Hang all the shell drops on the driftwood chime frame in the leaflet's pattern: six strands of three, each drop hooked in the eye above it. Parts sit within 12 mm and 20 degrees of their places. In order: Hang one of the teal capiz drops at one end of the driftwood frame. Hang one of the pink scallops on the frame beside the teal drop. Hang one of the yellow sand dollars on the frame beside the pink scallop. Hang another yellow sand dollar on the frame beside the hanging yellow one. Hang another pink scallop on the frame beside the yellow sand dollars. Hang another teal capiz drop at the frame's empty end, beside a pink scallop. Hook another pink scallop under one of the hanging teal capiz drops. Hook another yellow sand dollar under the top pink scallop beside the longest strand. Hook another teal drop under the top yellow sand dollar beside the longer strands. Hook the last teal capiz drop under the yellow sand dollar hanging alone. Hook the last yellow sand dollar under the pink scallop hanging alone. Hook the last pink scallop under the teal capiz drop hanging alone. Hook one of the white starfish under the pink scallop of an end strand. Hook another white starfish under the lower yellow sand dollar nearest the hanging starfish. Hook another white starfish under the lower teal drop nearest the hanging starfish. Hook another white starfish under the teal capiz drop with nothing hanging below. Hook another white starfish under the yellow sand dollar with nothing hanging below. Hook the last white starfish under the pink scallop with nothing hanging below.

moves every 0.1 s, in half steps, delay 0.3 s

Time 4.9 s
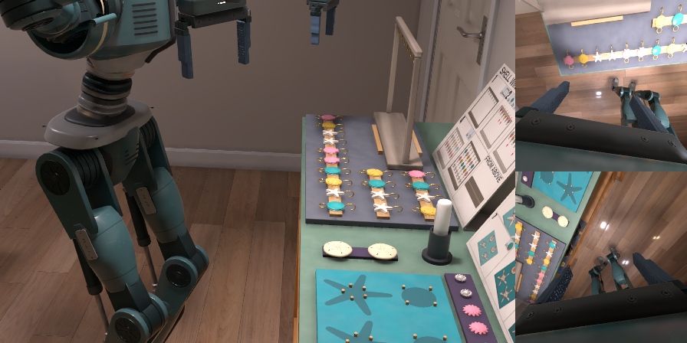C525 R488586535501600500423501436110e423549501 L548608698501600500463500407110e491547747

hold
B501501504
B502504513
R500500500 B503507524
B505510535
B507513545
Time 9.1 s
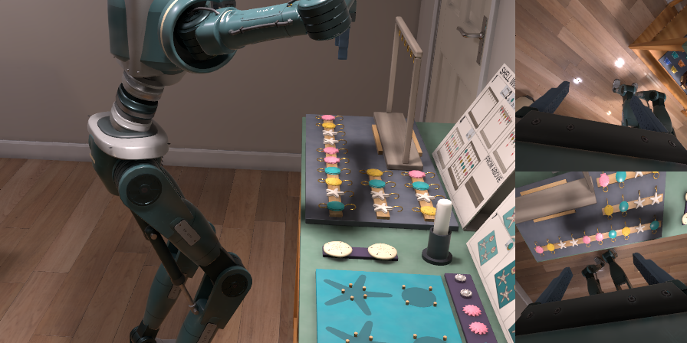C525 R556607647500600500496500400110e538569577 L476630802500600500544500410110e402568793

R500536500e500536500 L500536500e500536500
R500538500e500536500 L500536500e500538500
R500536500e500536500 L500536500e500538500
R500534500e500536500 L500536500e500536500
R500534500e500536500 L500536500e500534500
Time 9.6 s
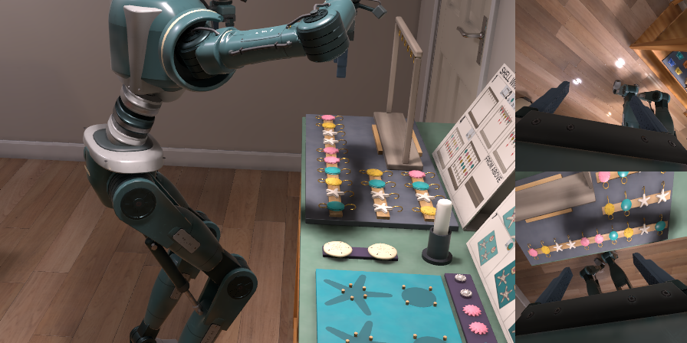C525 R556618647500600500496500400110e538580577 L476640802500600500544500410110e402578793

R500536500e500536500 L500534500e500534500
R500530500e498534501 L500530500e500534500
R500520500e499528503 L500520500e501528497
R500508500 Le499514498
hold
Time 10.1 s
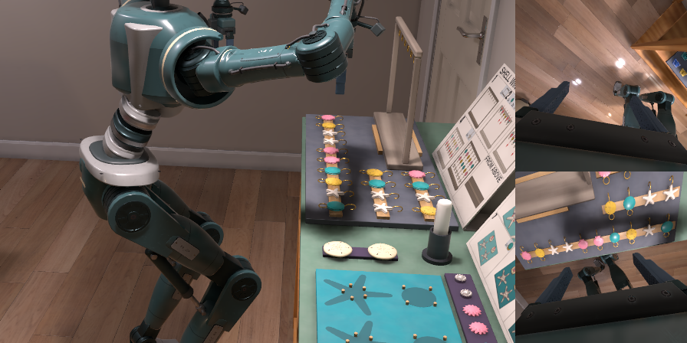C525 R556628647500600500496500400110e538590577 L476650802500600500544500410110e402588793

hold
hold
R500502500
R499504498500500500493
R500518496
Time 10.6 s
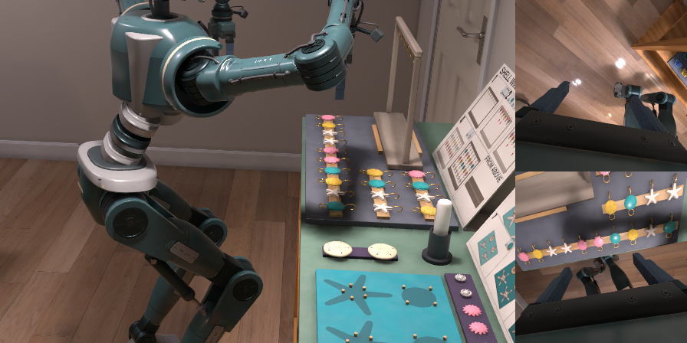C525 R556630647500600500496500400110e538593577 L476653802500600501544500410110e402592792

R500538488500500500479
R498560482
R498574478500500500479
R499582475
R499586475500502500479
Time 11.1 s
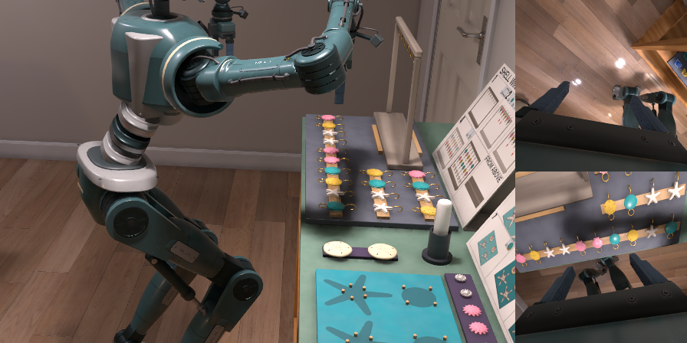C525 R556636645500600500496500400090e537597574 L476653802500600500544500410110e402592792

R497584476
R498576478500500500488e484522477
R498560482
R500540488502500499500
R499520494
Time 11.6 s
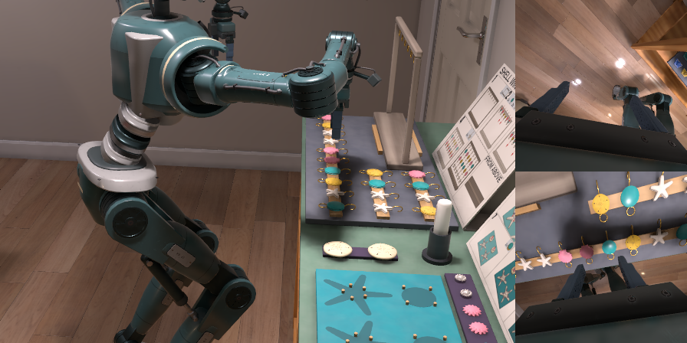C525 R555659639500600500495500400055e533607567 L476653802500600500544500410110e402592792

hold
R500500500
hold
hold
R501514497
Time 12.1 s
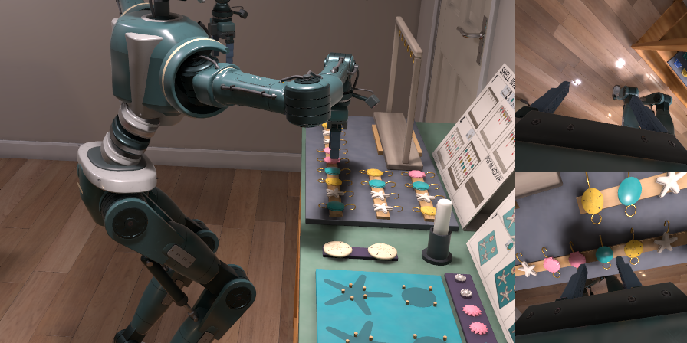C525 R555667636500600500495500400052e531608565 L476653802500600500544500410110e402592792

R501528494500502500500
R500536493
R499536494500502500500
R500530496
R501524497
R500514500
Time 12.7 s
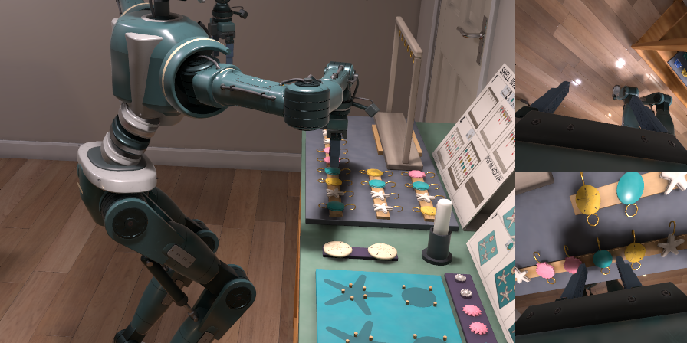C525 R555674635500600500494500400052e531611564 L476653802500600500544500410110e402592792

hold
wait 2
R500502500
R500504500
R500508500
R500510500
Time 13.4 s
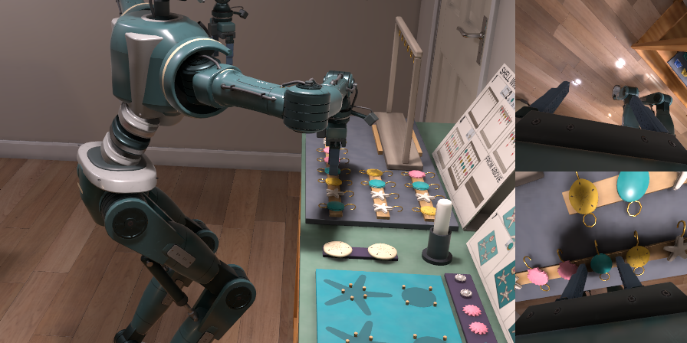C525 R554677635500600500494500400052e531611564 L476653802500600500544500410110e402592792

R500508500
R500500500
hold
hold
hold
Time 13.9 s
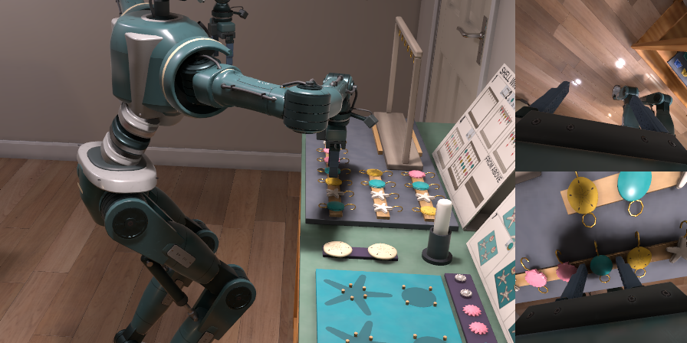C525 R554678634500600500494500400052e531612565 L476653802500600500544500410110e402592792

hold
hold
R500500500500500500478
hold
hold
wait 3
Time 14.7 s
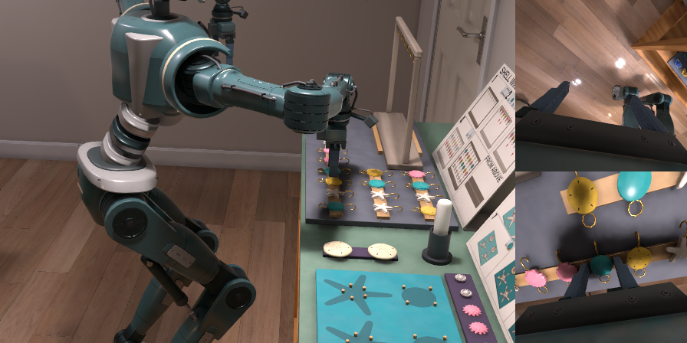C525 R554678634500600500494500400038e531612564 L476653802500600500544500410110e402592792

R502484499500500493500
R501466502499500484504
R504452510499500475500
R510444524497500469500
R521448548498500466500
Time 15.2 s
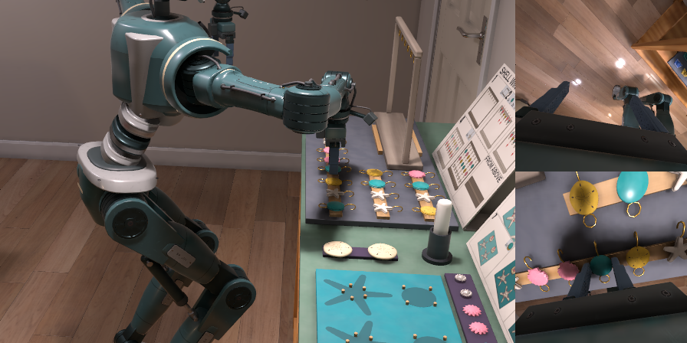C525 R555676634504600500494500400037e531612564 L476653802500600500544500410110e402592792

R530456571498500466500
R536460584498500466500
R539460589499500465500e554462591
R538460587499500465500
R538460587498500463500
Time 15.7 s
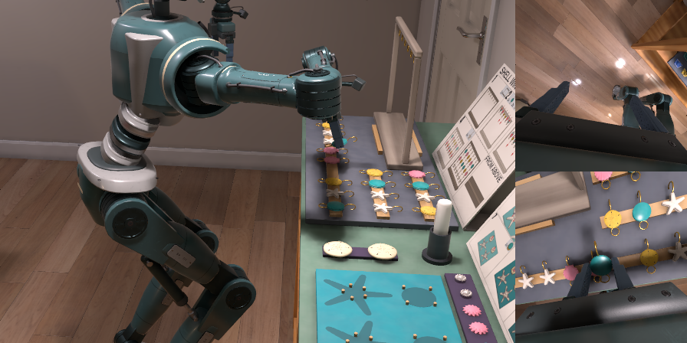C525 R562661650537593497494500400037e540605577 L476653802500600501544500410110e402592792

R536460588498500463500
R536458588499498465500
R538458587499498465500
R538458587499500465500
R536458588498500463500e499476597
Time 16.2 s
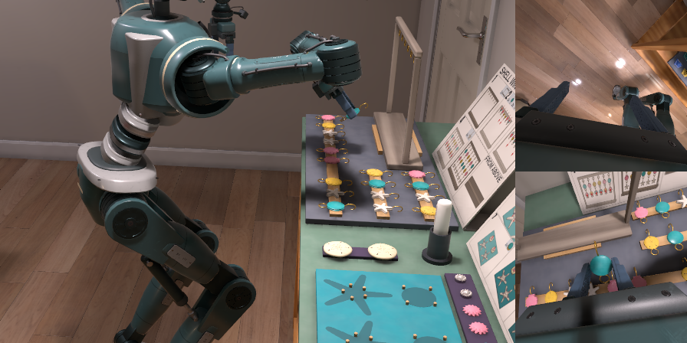C525 R571651672564577496494500400037e549598599 L476653802500600501544500410110e402592792

R534458589498500463500
R535456587499500465500
R535456587498498466500
R535456587497498464500
R533458588498500463500
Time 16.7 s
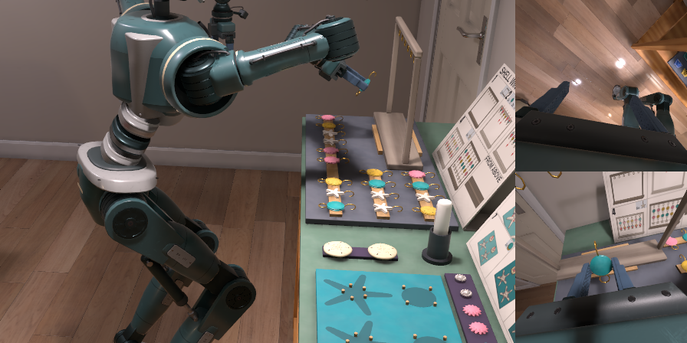C525 R581639696586551495494500400037e550592626 L476653802500600501544500410110e402592792

R533458588499500465500
R534458585499498465500
R537464571498498466500
R539474551498498471500
R535488526499498479500
